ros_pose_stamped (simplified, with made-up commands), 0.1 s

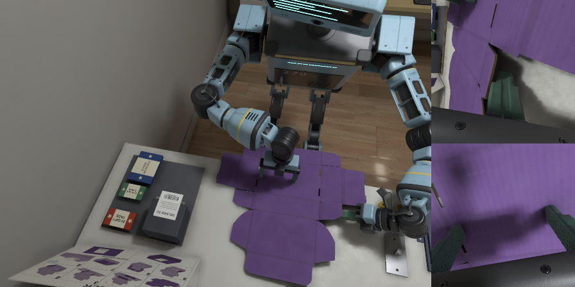R 530 -53 848, 7 0 -100, 0 100 0, 104. L 630 156 848, -11 -84 -53, -1 54 -84, 0. Base. Camera 1036 -83 1812, -52 -20 -83, -24 97 -7
right_pose: {position: {x: 0.5302, y: -0.0529, z: 0.8480}, orientation: {x: -0.001, y: 0.999, z: 0.000, w: 0.033}}
right_gripper: {position: 0.1043}
left_pose: {position: {x: 0.6299, y: 0.1560, z: 0.8477}, orientation: {x: -0.022, y: -0.875, z: 0.481, w: 0.051}}
left_gripper: {position: 0.0000}
base: {forward: 0.0000, left: 0.0000, turn_left: 0.000}

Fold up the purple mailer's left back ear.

right_pose: {position: {x: 0.5306, y: -0.0528, z: 0.8295}, orientation: {x: -0.001, y: 0.999, z: -0.003, w: 0.036}}
left_pose: {position: {x: 0.6297, y: 0.1558, z: 0.8481}, orientation: {x: -0.022, y: -0.875, z: 0.482, w: 0.051}}
